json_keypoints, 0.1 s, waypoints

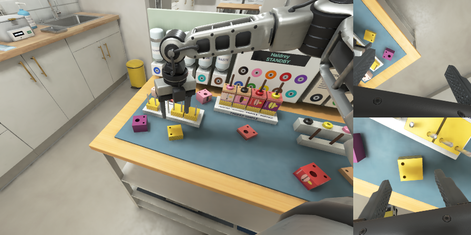R 457 -147 113, 0 0 -100, -4 -100 0, 68. L 335 68 440, 0 0 -100, 0 100 0, 110. Base. Head -20 45. Camera 116 -28 446, 67 -24 -71, -34 -94 0
{"right": {"points": [456.4, -147.1, 233.3, 458.8, -103.4, 113.3, 455.2, -191.2, 113.4]}, "left": {"points": [334.8, 68.3, 560.3, 334.6, 133.2, 440.3, 334.9, 3.2, 440.3]}, "base": [0.0, 0.0, 0.000], "head": [-0.349, 0.784]}

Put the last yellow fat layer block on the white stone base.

{"right": {"points": [446.8, -141.5, 181.3, 453.9, -98.0, 61.4, 438.9, -184.6, 61.3]}, "left": {"points": [335.0, 69.2, 560.2, 334.8, 134.2, 440.2, 335.0, 4.2, 440.2]}, "head": [-0.349, 0.782]}
